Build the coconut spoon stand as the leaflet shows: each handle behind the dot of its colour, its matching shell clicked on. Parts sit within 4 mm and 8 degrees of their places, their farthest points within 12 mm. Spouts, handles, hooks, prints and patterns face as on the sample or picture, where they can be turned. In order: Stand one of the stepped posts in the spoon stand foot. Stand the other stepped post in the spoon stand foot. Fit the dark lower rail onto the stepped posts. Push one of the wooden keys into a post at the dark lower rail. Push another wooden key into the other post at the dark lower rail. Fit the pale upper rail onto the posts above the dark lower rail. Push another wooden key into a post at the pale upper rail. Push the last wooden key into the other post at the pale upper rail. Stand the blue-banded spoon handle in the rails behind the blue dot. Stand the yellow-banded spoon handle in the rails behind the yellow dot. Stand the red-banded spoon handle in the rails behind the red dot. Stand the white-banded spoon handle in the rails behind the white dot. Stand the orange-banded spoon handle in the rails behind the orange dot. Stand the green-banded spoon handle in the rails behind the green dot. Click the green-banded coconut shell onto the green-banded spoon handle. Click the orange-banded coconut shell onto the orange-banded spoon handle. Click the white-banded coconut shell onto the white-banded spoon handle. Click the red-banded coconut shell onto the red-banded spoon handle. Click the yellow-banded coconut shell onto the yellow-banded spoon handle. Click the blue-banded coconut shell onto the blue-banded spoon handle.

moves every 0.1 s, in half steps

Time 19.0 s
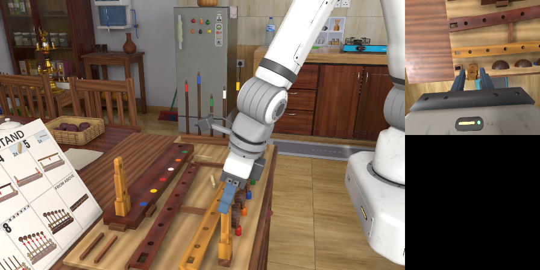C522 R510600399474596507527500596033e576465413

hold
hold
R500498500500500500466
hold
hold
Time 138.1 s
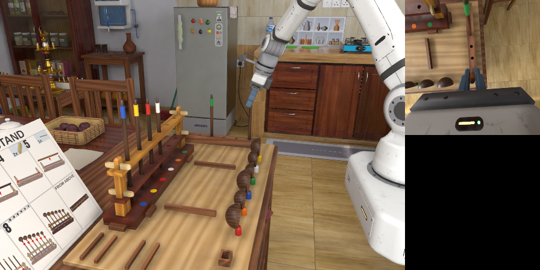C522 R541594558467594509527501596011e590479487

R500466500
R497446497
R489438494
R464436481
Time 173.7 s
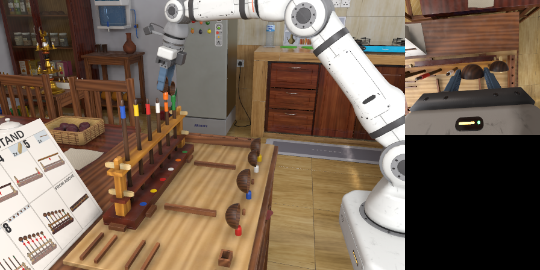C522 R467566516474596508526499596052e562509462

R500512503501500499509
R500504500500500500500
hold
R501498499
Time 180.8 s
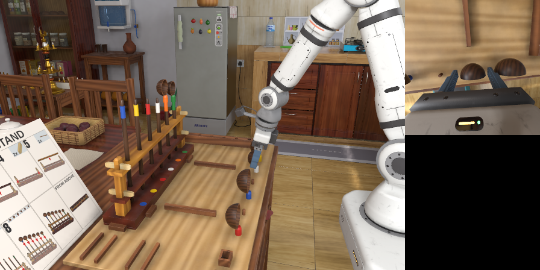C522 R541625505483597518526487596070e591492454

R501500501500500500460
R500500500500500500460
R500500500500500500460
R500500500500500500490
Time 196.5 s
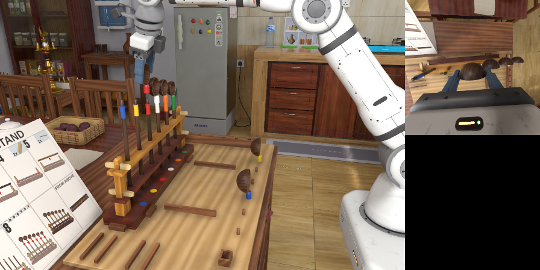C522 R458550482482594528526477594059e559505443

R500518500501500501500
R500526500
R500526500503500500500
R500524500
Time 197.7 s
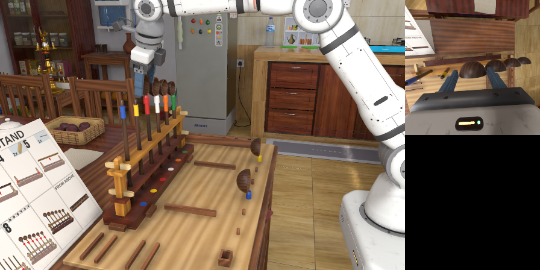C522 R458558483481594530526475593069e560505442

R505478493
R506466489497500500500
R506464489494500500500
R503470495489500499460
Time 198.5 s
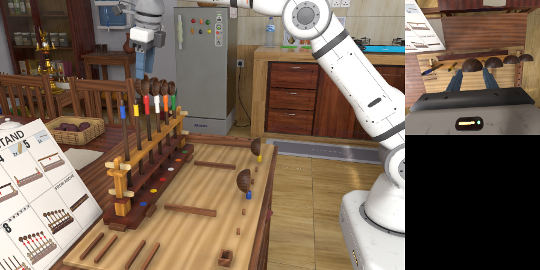C522 R458549482484598513526491596047e556508447

R497488505479500497468
R497494503486500499500
hold
R501498499
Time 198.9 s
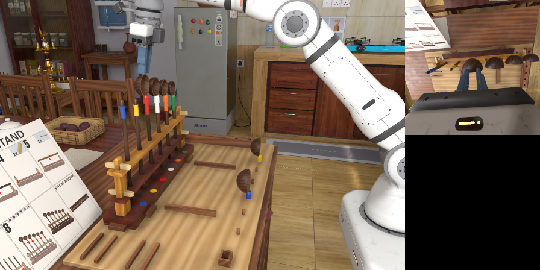C522 R458548483485599503526501597015e552512451

hold
hold
R497510500500500497500
R494522500
R494534500499502496500
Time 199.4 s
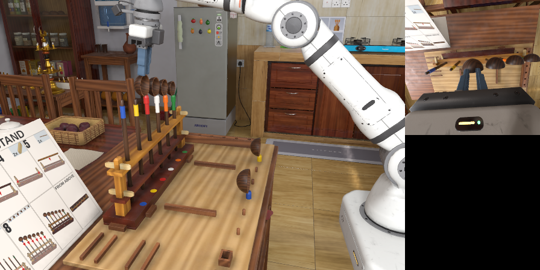C522 R457549482486599503526501597015e552513451

R497542500
R496548501499500496500
R493554501
hold
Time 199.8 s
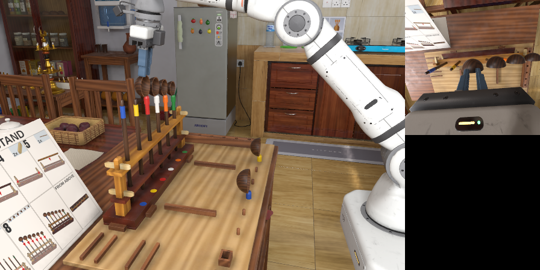C522 R458549482485599503526501596015e552512450

R490554504
R488554505498500491500
hold
hold
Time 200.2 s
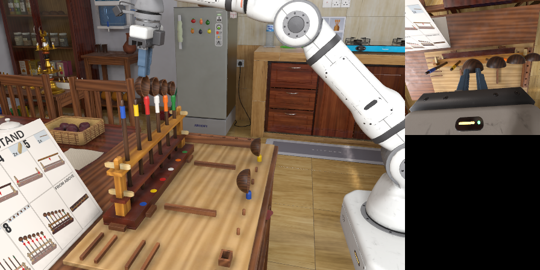C522 R458549482486599503526501596015e552513451

hold
R494538502499500496500
R499522501
R501500501500500497500
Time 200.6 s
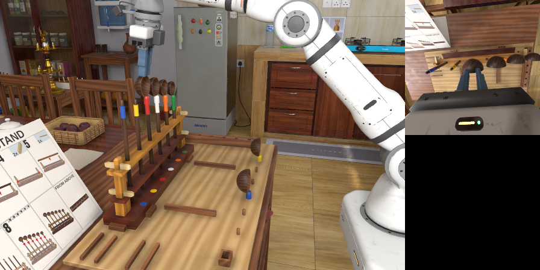C522 R458549482486599503526501596015e552513450

R504480502500500500500
R519476507503500500500
R540484515504500502540
R565516528506500500540
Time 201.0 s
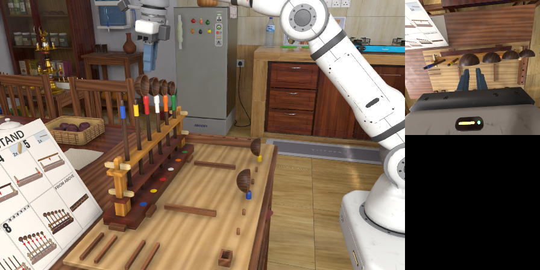C522 R463546484486599505526499596018e556509450

R583542536507500499540
R595558541510500499540
R597562540510500499540
R597568540510498499538
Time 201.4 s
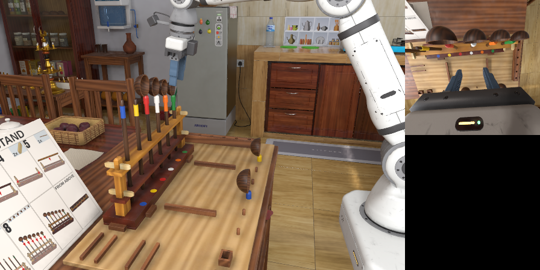C522 R482558492486598511527493596054e574497447

R595570541510498499500
R594570540510500499500
R591572539509500498500
R591574539510500496500
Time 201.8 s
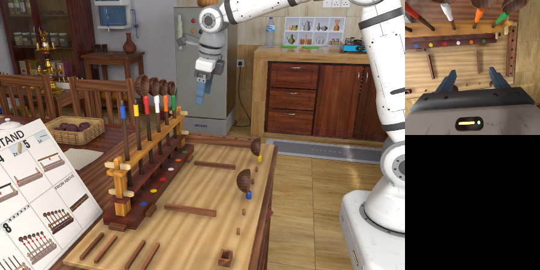C522 R500572501486597517526487596078e587492445

R590574538509500498500
R590572538510500499500
R588574539510500499500
R588576539510500499500
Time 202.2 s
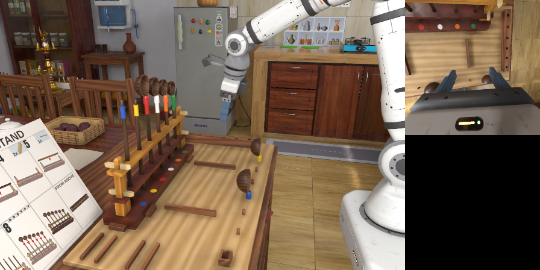C522 R516585508486596523526481595078e594489444

R588576536509500498500
R590574538509500498500
R587574538509498498500
R587572538510500499500
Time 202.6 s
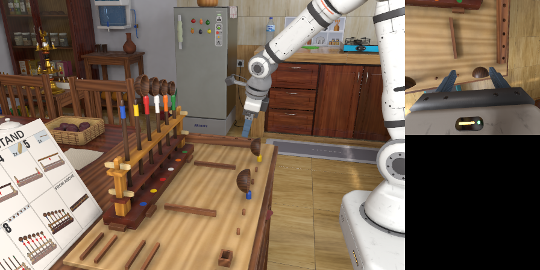C522 R536602517487595530525474593078e597489447

R582568535509500498500
R562550525507500499500
R540534518
R518516508
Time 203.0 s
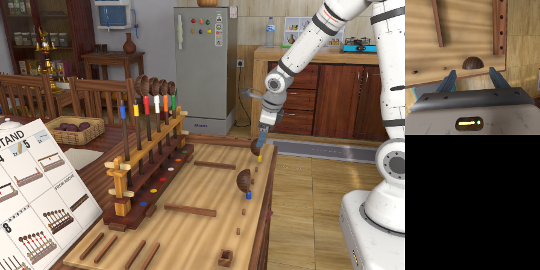C522 R547611521487593533525471592078e598490451

hold
R500500500
hold
hold
R497510505500502494500
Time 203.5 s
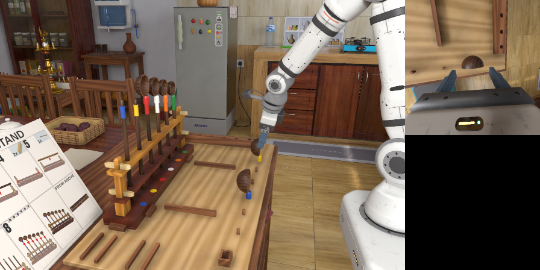C522 R548612522487593533525470592078e598490451

R494522511499502490500
R492536515498502489500
R493542517496502490500
R496542517
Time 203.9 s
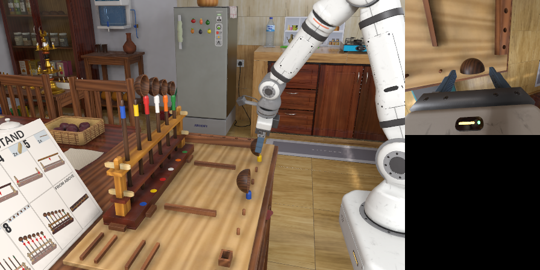C522 R547618524494594532524470592078e592493457

R498536513
R499522508
hold
hold
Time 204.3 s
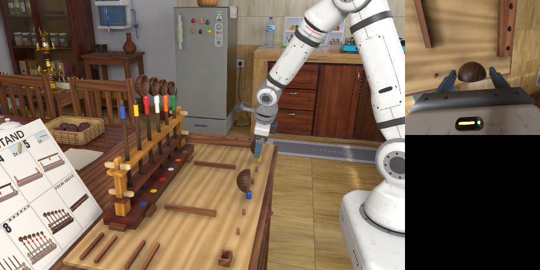C522 R547623526495595532524470592078e589495461

R501500499500500500460
R501500499500500500460
R500500500500500500460
hold
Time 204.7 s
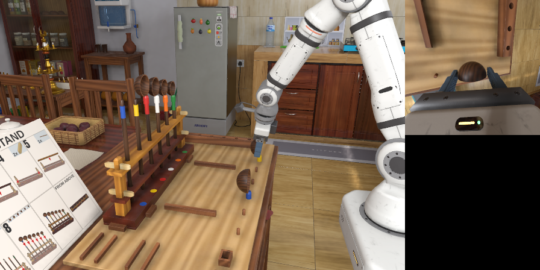C522 R547623526495595532524470592064e589495461

R500500500500500500460
R500500500500500500490
R500500500500500500490
R500500500500500500490
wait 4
R500486500
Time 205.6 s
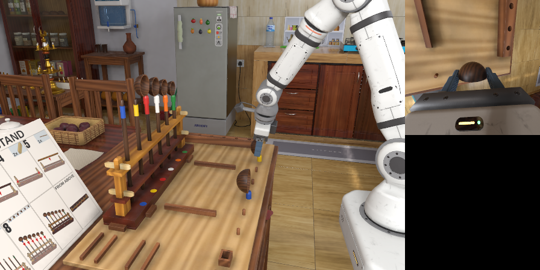C522 R547623526495595532524470592061e589495461

R499468499
R489450491
R476440482
R455432468
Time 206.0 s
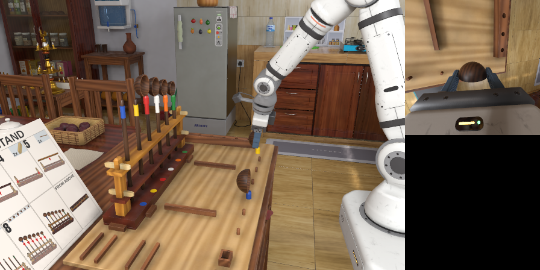C522 R543613524495595532524470592061e592493456

R439428455
R428428446501500501500
R425432443
R427434445
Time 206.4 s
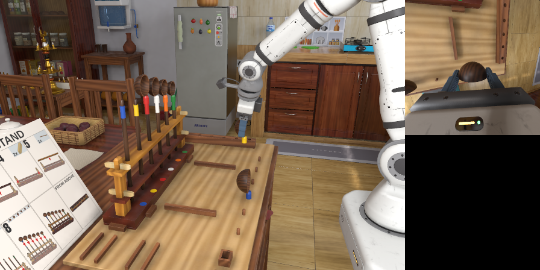C522 R529599513495594533524469592061e594490447

R427434445
R425434443
R425434443
R425434443500500503500
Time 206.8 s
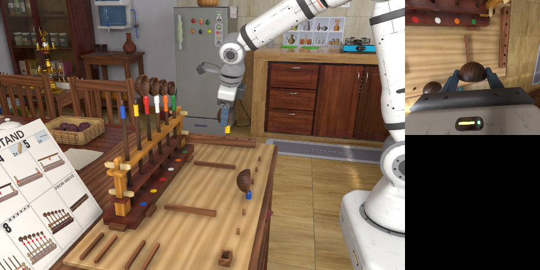C522 R514585501495594533524469592061e593489442

R427434445
R425432446
R425434446
R425434446
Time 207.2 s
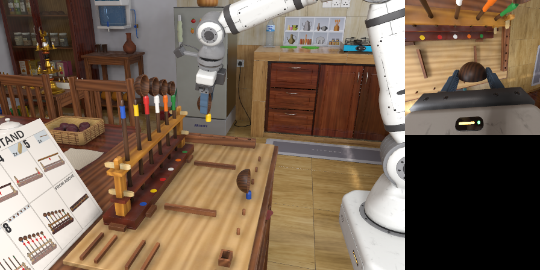C522 R499572490494594533524470592061e588490439

R427434445
R425434443500500503500
R424436444
R422436446
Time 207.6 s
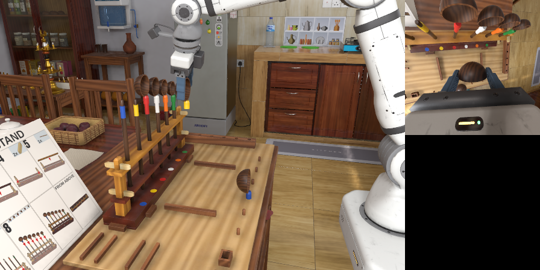C522 R484558478493594533525470592061e580493437

R420438448501500501500
R415442452
R412448455
R407460462
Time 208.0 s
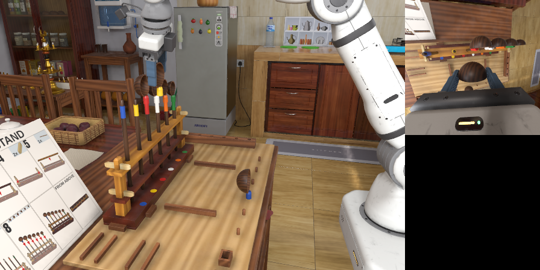C522 R467547468493594533525469592061e566500436

R408472472
R427490487
R452502500
R478504506
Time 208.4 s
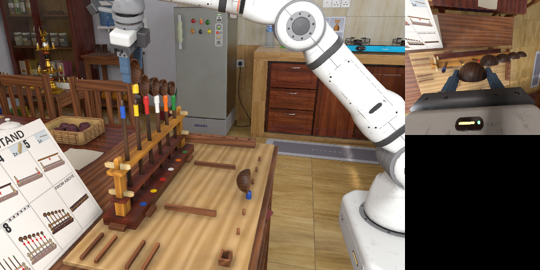C522 R454546465493594533524469592061e549512436

hold
hold
R500500500
hold
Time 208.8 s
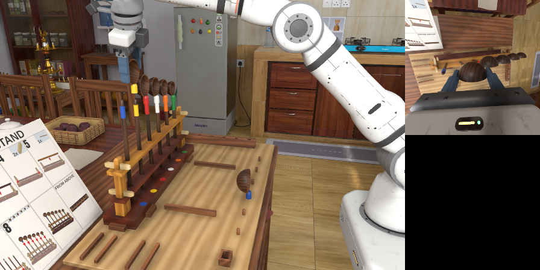C522 R453546466493594533525469592061e548514436

hold
hold
R500510500503496500500
R500520500504492499500
R501526499
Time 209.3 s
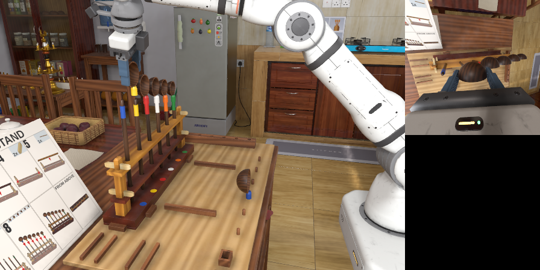C522 R453548466492594535522468592061e549513435

R501524501
R500524503500498500500
R500522503500498500512
R500514503
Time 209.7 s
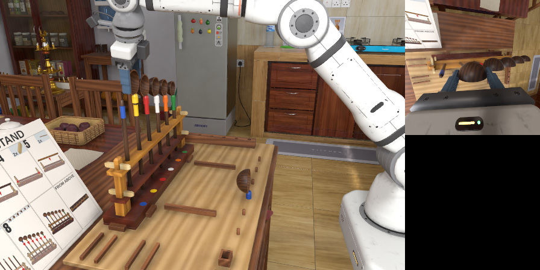C522 R453553466492593535520467592061e550511435

hold
hold
R501498499
R502486493
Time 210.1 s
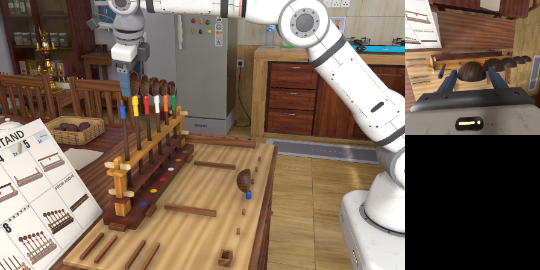C522 R453553466492593535520467592073e551511435

R504472489
R504464486499500501500
R504466489496502501460
R502474496487502503460
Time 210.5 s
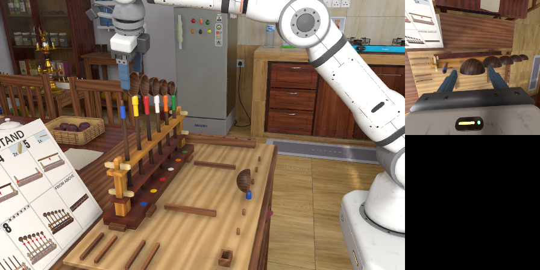C522 R454547464491594534521469593073e550511435

R500484503480504504460
R501488507476504506460
R500488506474504507462
R500486506474504507500
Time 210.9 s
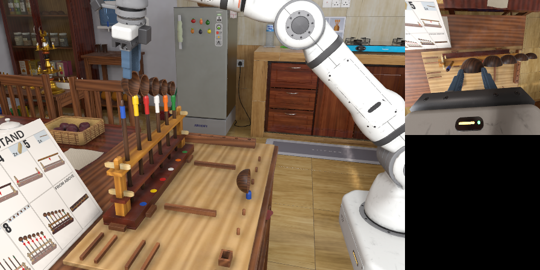C522 R453544464488597519524484596037e550512439

R500486506476504506500
R498490504480502504500
R499494501484502503500
hold
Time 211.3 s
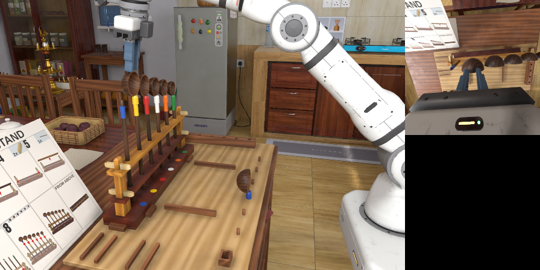C522 R453542465485599505526499596017e549514443

R501498501497500500500
hold
hold
R500498500
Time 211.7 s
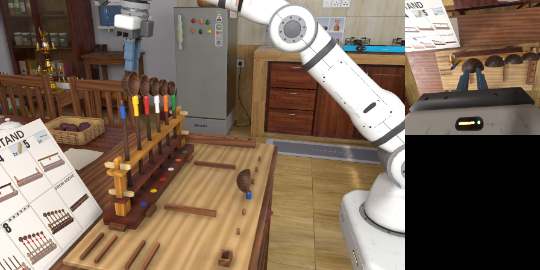C522 R453542466485599504526500596017e548515444

hold
hold
R500504500501500504500
R500508500501500507500
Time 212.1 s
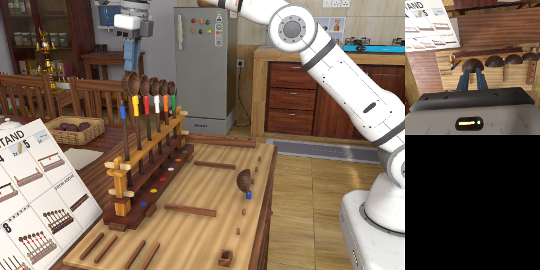C522 R453542466485599504526500596017e549514444

R503514500501500507500
R504520499
R504530496
R502544496
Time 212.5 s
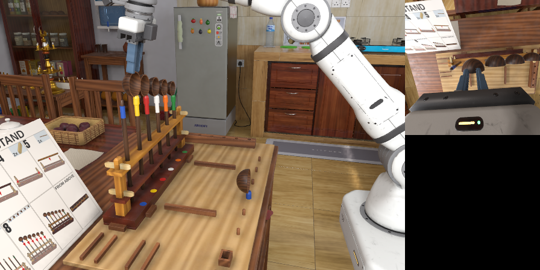C522 R454543465480598505527501596017e554509442

R497550497498500494500
R496552498
R490554501
hold
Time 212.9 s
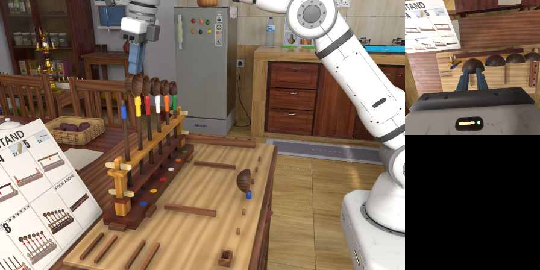C522 R456544464480598505527501596017e556507442

hold
hold
R493538501498500494500
R496522498499500496500
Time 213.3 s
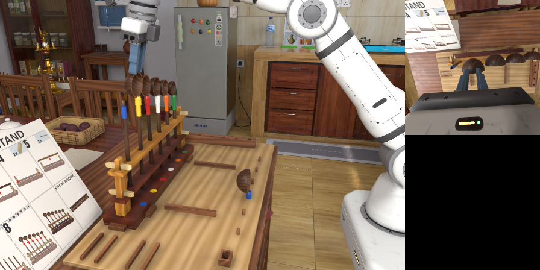C522 R456544464480598505527501596017e556508442

R499500499
R504482499499500499500
R516482500501500501500
R533494498503500500540
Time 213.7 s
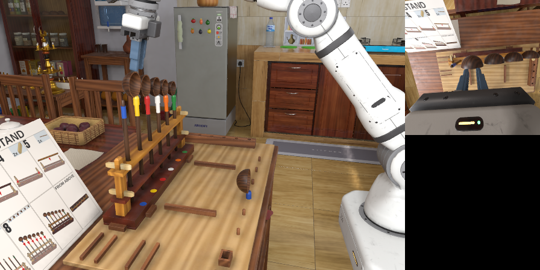C522 R458542464480598505527500596017e557507442

R551528495506500498540
R568558496509500498540
R583576494510500499540
R590580493510500499540
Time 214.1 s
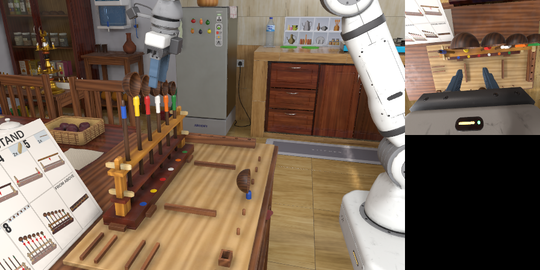C522 R472553463481598511527495596051e572496438

R587588492510500496535
R585588494510498496500
R588586494510498496500
R588584494510500496500
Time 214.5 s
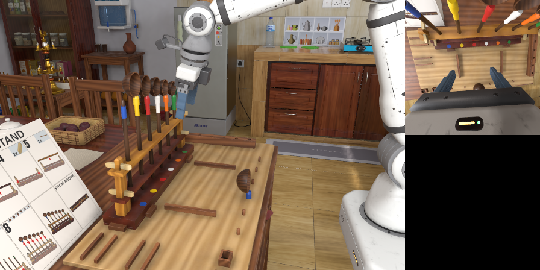C522 R489570462483597518526487596082e587490434

R588586494510500496500
R585586494510500496500
R587586492510500496500
R585584494510500496500
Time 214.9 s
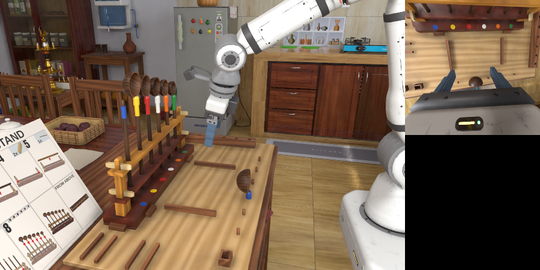C522 R507587461484596525526479594082e597487432

R585584494510500496500
R585584494509500498500
R584582492509500498500
R578576495509500498500
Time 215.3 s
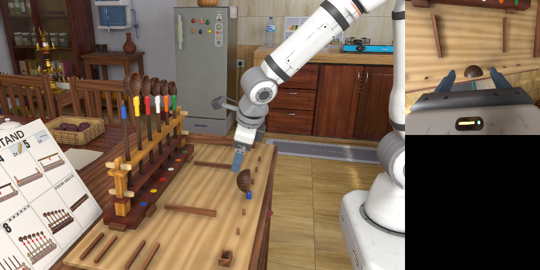C522 R522602460486594531525473593082e602486430

R560558495507500496500
R540538497
R520518498501500499500
hold
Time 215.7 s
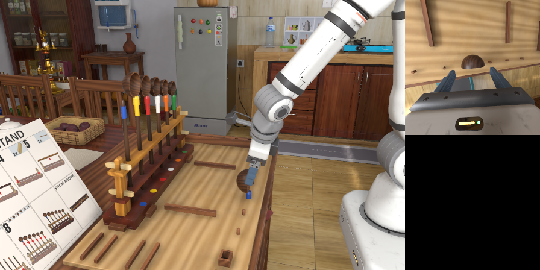C522 R531611460487593534525470592082e601487430

hold
hold
hold
R497512505
R494526511
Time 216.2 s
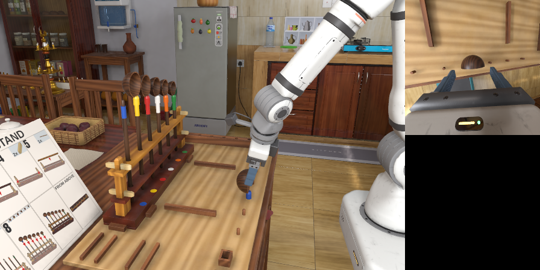C522 R531612460487593534525470592082e601487430

R493542517
R493548519
R495544518
R494534514
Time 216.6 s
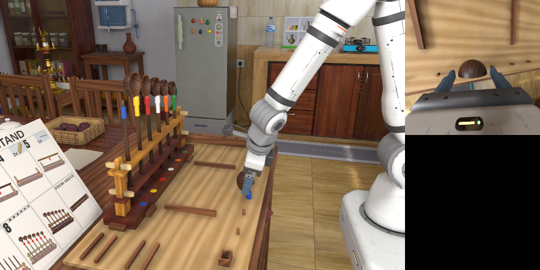C522 R530621464487593534525470592082e591489433

R498518507
R500506503
hold
R500500500500500500460
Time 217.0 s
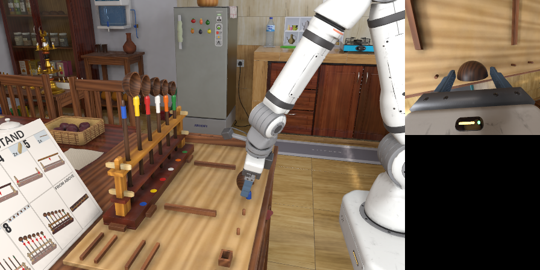C522 R529623464487593534525470592082e588490434

R500500500500500500460
R500498500500500500460
R500498500500500500460
R500500500500500500460
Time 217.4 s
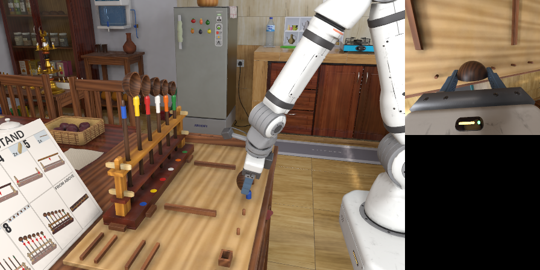C522 R529623464487593534525470592065e588490434

R500500500500500500490
R500500500500500500490
R500500500500500500490
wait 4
R500484500
R497466500
R489442496
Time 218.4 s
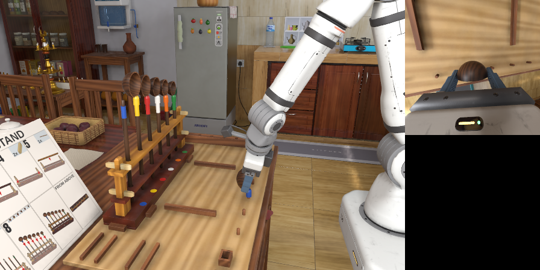C522 R529620464487593534525470592065e591489433

R473430494
R453418489
R437414483
R426412480501500501500
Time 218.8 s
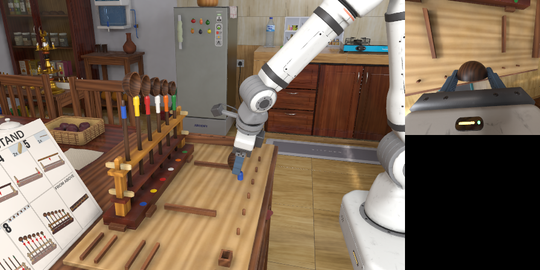C522 R521604462487593534525470592065e598487431

R423414480
R423414480
R425414481
R425414481
